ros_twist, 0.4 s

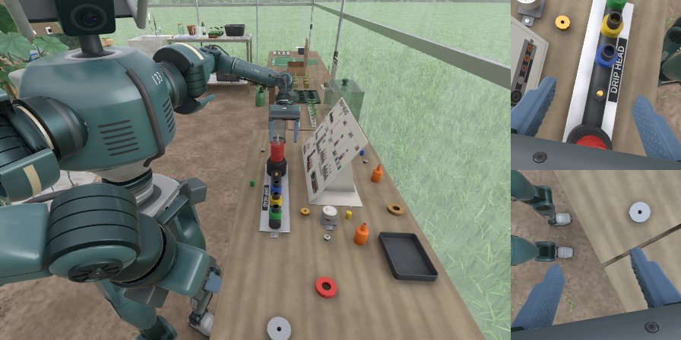R 381 -173 303, -6 43 -90, 99 16 1, 66. L 245 463 205, 24 -52 -82, -91 -42 -1, 76. Base. Camera 579 -326 648, -41 72 -56, 87 49 -1

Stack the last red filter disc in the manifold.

right_twist: {linear: {x: 0.000, y: 0.000, z: 0.000}, angular: {x: 0.00, y: 0.00, z: 0.00}}
right_gripper: {position: 0.066}
left_twist: {linear: {x: 0.162, y: -0.194, z: -0.062}, angular: {x: 0.08, y: 0.04, z: -0.04}}
left_gripper: {position: 0.076}
cmd_vel: {linear: {x: 0.000, y: 0.000}, angular: {z: 0.000}}
